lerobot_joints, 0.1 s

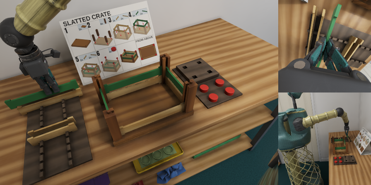R joints 101 -3 50 68 119 59 -17, 836 170 917, 1 0 -100, -97 25 -1, 6. Torso joints 754. Base. Camera 213 162 1361, 60 -37 -71, -60 -79 -9
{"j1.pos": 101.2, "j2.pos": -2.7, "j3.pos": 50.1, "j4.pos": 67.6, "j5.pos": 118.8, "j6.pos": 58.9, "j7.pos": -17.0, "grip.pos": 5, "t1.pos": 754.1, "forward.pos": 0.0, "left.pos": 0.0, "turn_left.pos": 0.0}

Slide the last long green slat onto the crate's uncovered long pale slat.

{"j1.pos": 105.1, "j2.pos": -1.1, "j3.pos": 52.0, "j4.pos": 70.0, "j5.pos": 120.3, "j6.pos": 61.8, "j7.pos": -16.9, "grip.pos": 0, "t1.pos": 754.2, "forward.pos": 0.1, "left.pos": 0.0, "turn_left.pos": 0.0}
